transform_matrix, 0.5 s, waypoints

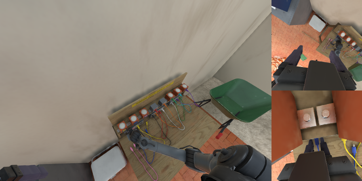R 416 -127 55, 39 -2 -92, -4 -100 1, 26. L 321 210 653, 0 0 -100, 38 -92 0, 94. Base. Camera 221 -44 956, 50 -36 -79, -58 -81 0
right matrix: 0.918 -0.039 0.394 0.416 -0.034 -0.999 -0.020 -0.127 0.395 0.005 -0.919 0.055; gripper: 0.026
left matrix: 0.924 0.382 0.005 0.321 0.382 -0.924 -0.003 0.210 0.003 0.004 -1.000 0.653; gripper: 0.094
base: 0.000 0.000 0.000

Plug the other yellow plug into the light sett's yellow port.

right matrix: 0.918 -0.046 0.395 0.404 -0.040 -0.999 -0.024 -0.128 0.395 0.006 -0.918 0.069; gripper: 0.025
